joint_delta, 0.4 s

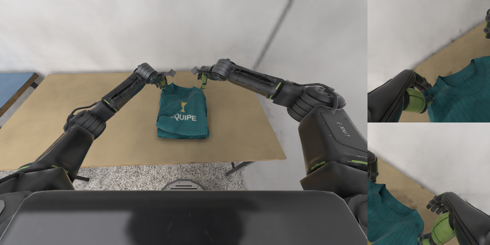R joints 76 31 -85 82 42 -51 62, 650 -96 167, 16 15 -98, 98 9 18, 60, tips 15 9 124, 21 84 126, 4 84 125, -13 85 122, -28 86 109. L joints 57 22 -56 74 33 -63 46, 656 111 124, 7 -14 -99, -100 0 -7, 0, tips 17 -46 122, 22 -60 126, 4 -56 124, -12 -52 122, -28 -54 109. Torso joints 473. Base. Head 0 57. Camera 95 0 627, 54 0 -84, 0 -100 0

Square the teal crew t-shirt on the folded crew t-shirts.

R495512502532478489521501t500500500i500500500m500500500r500500500l500500500 L500501500501500500500500t501483492i498517494m501503499r500500500l500500500 B500500500 E500500
